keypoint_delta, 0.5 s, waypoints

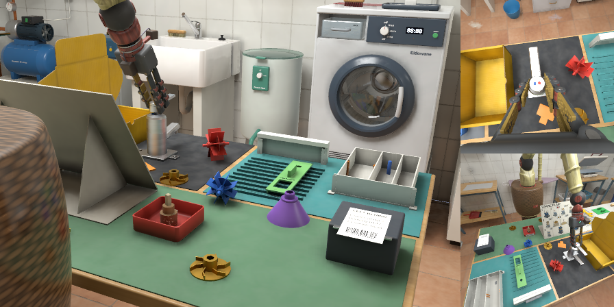R -199 336 1329, 23 88 43, 87 1 -49, 34. Base. Camera 491, 1 34 94, 100 -2 0

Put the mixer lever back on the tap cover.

R501510501529501481469500515 B500500500
